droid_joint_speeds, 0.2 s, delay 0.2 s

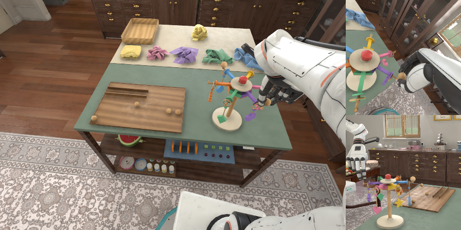R joints -3 -7 119 -55 61 61, 549 -72 1091, 0 1 -100, 59 -81 -1, 21, tips 21 46 176, 34 87 177, 9 89 177, -14 61 79, -31 59 72. Torso joints 523. Base. Camera 14 175 1588, 60 15 -79, 25 -97 0

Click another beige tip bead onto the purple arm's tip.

[0.00, 0.04, 0.05, -0.02, -0.08, 0.10, 0.96, 0.000, 0.000, 0.000, 0.000, 0.000, 0.000, 0.000, 0.000, 0.000, 0.000, 0.000, 0.000, 0.000, 0.000, 0.000, 0.000, 0.000, 0.000, 0.00]
